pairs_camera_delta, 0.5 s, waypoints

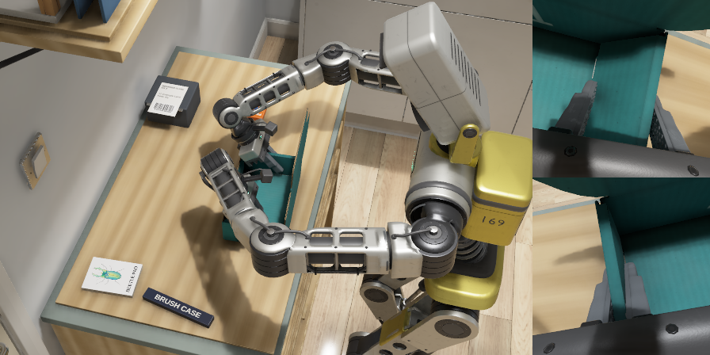R 31 -30 1847, 60 60 54, -19 76 -62, 9. L -15 117 1708, 45 69 57, -20 70 -69, 52. Base. Camera 1452, 0 -63 -78

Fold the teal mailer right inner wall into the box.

R: position x=+0 y=+0 z=+0 rotation rx=-0.3 ry=+0.1 rz=+0.3 grip=-3 | L: position x=+4 y=+19 z=-4 rotation rx=-4.8 ry=+5.1 rz=-5.2 grip=-39
